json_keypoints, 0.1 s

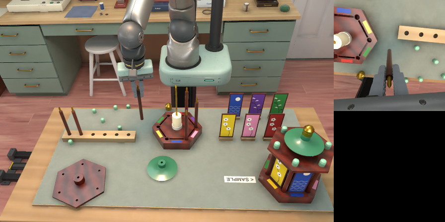R 408 -153 188, -1 -1 -100, 18 -98 0, 11. Camera 1188 8 820, -74 -6 -67, -5 100 -4
{"arm": {"points": [408.6, -152.4, 308.1, 405.1, -137.9, 188.0, 410.7, -168.2, 188.2]}}

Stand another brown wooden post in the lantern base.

{"arm": {"points": [395.0, -105.6, 310.1, 392.5, -95.5, 190.1, 397.0, -115.0, 190.1]}}
